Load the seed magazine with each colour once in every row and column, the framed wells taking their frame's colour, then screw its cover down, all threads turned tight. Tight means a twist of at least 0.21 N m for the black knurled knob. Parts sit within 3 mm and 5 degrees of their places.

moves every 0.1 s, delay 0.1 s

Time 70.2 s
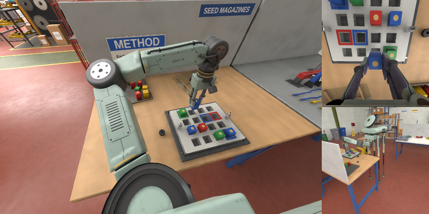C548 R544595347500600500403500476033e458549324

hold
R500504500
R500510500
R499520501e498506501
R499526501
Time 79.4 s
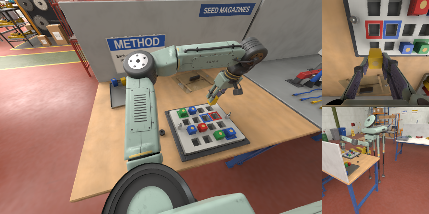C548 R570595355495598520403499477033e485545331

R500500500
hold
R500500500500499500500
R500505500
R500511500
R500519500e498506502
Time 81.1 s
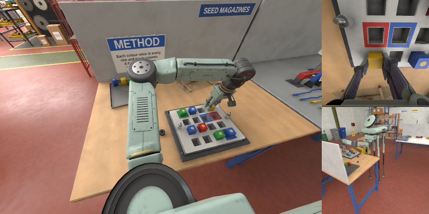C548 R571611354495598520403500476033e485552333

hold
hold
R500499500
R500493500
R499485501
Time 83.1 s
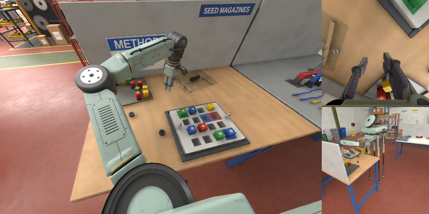C548 R511600387495600507445503417041e450551321

R449501527499482498500e492503496
R451502526498483498500
R450501526498482498500
R452502526499482498500
R452502526499483499500
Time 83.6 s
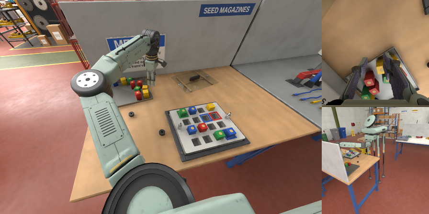C548 R487600400498600503472502404041e447554319

R455502525499484499500e511503508
R460501523499486499500e516501510
R471500517500490499500
R483501510500494500500
R493500505500497501500
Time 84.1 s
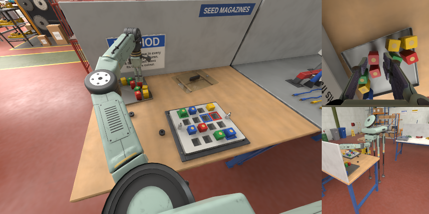C548 R464601412501600500501500400041e453557324

R498500502
hold
R500500500501500500500
hold
hold
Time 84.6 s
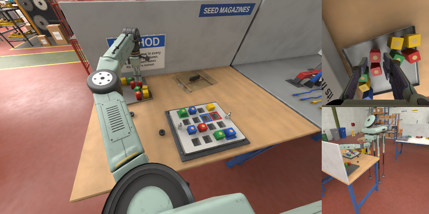C548 R462601413500600500503500400041e454557324

R501504500
R500510501
R499517501
R499522500
R500520500
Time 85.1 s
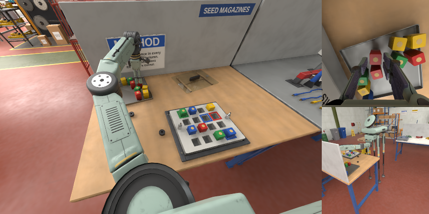C548 R462607413500600500502500400041e453559324

R500512500
R500506500
R500502500
hold
hold
R500499500500500500484
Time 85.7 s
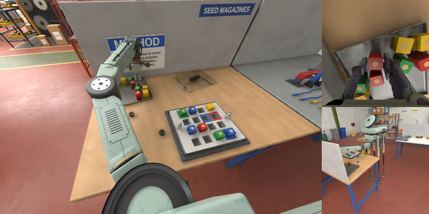C548 R462611413500600500502500400041e451562324

hold
hold
hold
hold
hold
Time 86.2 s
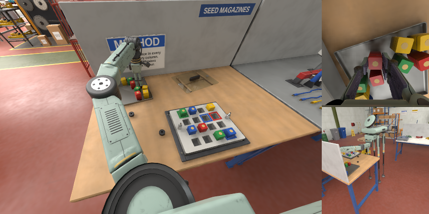C548 R462611413500600500502500400033e451562324

R500497500
R500491500
R500480500
R500468500
R506464496500501500500e508480500
R515466490500505500500e502479496
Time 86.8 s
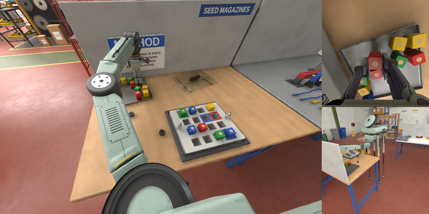C548 R462605413500600500503500400033e453559324

R527475483500509500500e493484492
R538489476499513500500e486491488
R543499472499515500500
R545502470499516500500
R546501470499516499500
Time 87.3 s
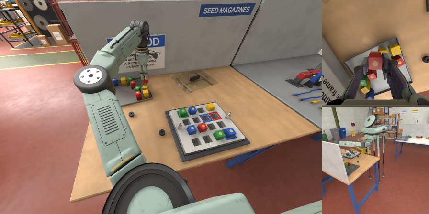C548 R478593403499600500485500401033e449551320

R546501471499516499500e497498497
R547502471499516499500e500497499
R546501471500516500500e502497500
R546501471500516499500
R545501471499515499500
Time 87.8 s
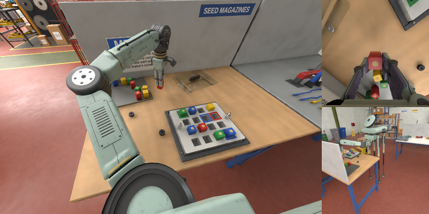C548 R502594387499600500456500410033e447550318

R546501471499516500500
R545501472499516500500e514498508
R545501471499516500500e516496508
R545501471500515499500
R546501471500516499500
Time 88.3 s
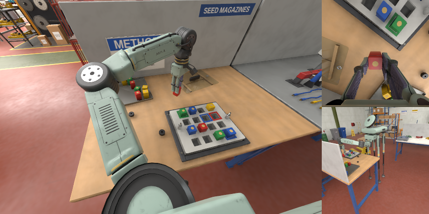C548 R526594372499600500432499427033e453549322

R546501471500516500500
R545500472500515500500
R546500471499515500500e529497511
R545501471499516499500e530497510
R545501471500516499500e532498509
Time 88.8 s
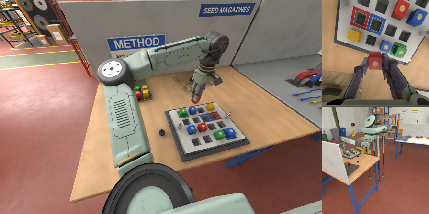C548 R551595356499600500414499449033e467549328

R542501473500515500500e533501509
R540501475500514500500e534501508
R531501480500510500500e526500505
R520500487500507499500e517499502
R511499493500504499500
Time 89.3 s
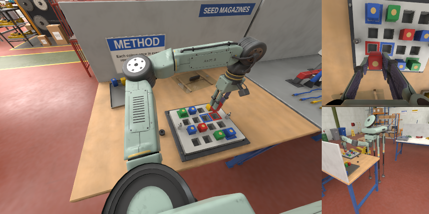C548 R572595342499600500404499473033e484549332

hold
R501500499
hold
R500500500
R500502501
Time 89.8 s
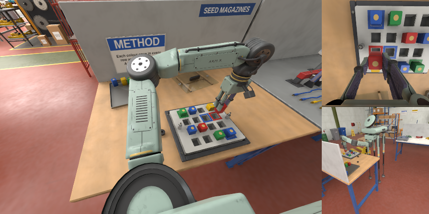C548 R575595340500600500403500476033e486548332

R500507501
R500515500
R500524500
R499527500
R500524500
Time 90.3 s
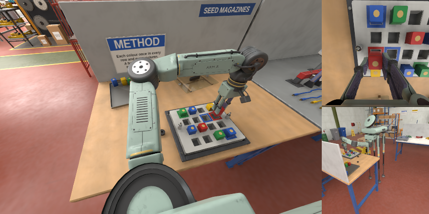C548 R575603340500600500403500476033e486551333

R500519500
R501515500e499504501
R501510500
hold
hold
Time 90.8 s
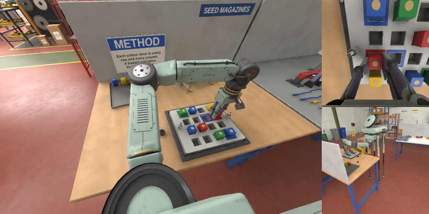C548 R575611340500600500403500476033e485555334

R500500500
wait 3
R501500500500500500510
R501500500500500500508
hold
hold
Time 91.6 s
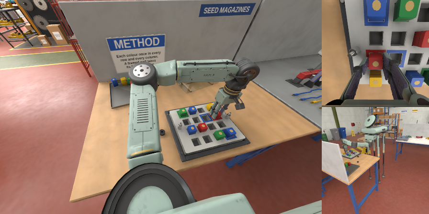C548 R575611340500600500403500476040e485556334

hold
R500495500
R500489501
R498476501
R496466502
R482469510
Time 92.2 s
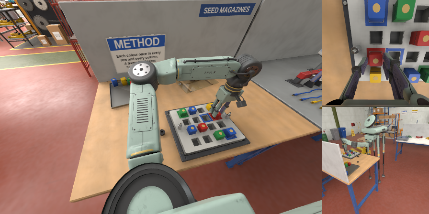C548 R575606340500600500403500476041e485554334

R466482520e471494493
R454495526499499500500e462500492
R452500527e461504491
R452502527e463506490
R451502528500499501500e463506488
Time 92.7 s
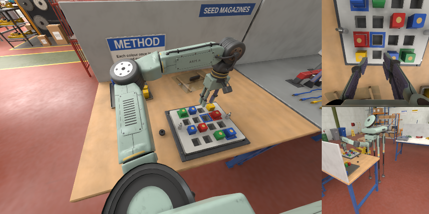C548 R557597350500600500403500476041e471552330

R452502527e468506488
R453502527500499500500e471506488
R451502527500499500500
R451502527
R451502528501499501500
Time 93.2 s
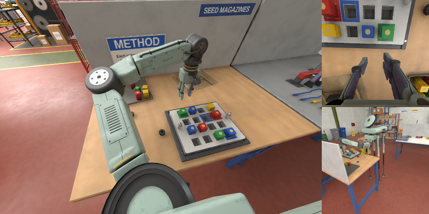C548 R531598365501600499403500474041e453555324

R452502528e480504488
R451502527500499501500e483502489
R452502527e486502490
R452503528500499500500e488502491
R451503528e490504493
